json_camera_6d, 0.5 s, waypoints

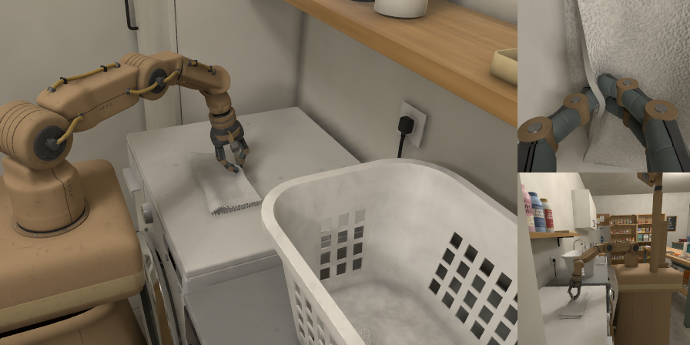R -57 -17 1198, 18 78 59, -92 34 -18, 0, tips 0 -9 123, 10 2 124, -10 6 124. Camera 679, 3 -84 -54
{"arm": {"position": [-0.057, -0.017, 1.198], "rotation": [0.345, 0.516, -0.784, -0.922, 0.344, -0.179], "gripper": 0.000, "thumb": [0.000, -0.009, 0.123], "index": [0.010, 0.002, 0.124], "middle": [-0.010, 0.006, 0.124]}}

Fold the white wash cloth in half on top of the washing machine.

{"arm": {"position": [-0.059, -0.020, 1.203], "rotation": [0.393, 0.508, -0.766, -0.899, 0.387, -0.205], "gripper": 0.000, "thumb": [0.000, 0.006, 0.116], "index": [0.010, -0.009, 0.118], "middle": [-0.010, -0.006, 0.119]}}
